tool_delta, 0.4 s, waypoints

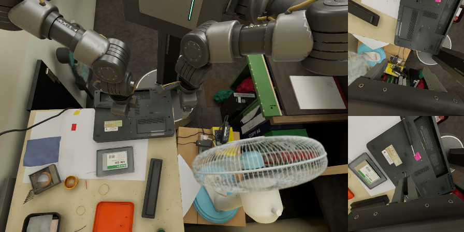R -113 671 283, 0 100 0, 17 0 99, 10. L 91 602 295, 0 100 0, -11 0 99, 92. Base. Camera 1529, 9 92 37, 99 -10 0

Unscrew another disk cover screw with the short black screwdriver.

R500500503500500383490 L500500500 B500500500
